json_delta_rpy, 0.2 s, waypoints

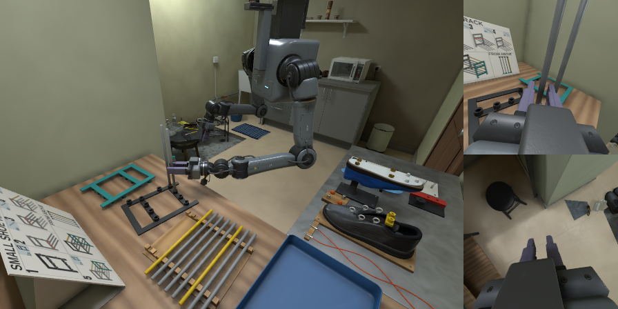R 353 -207 46, 30 0 -96, 21 -98 6, 24. L 576 219 143, 96 -29 1, -29 -96 0, 26. Base. Camera 585 985 644, -29 -81 -51, -95 32 3

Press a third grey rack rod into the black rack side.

{"right": {"position": {"x": -0.1, "y": 0.1, "z": -0.2}}, "left": {"position": {"x": -11.6, "y": 3.8, "z": 2.0}}, "base": {"forward": -0.1, "left": 0.2, "turn_left": 0.0}}
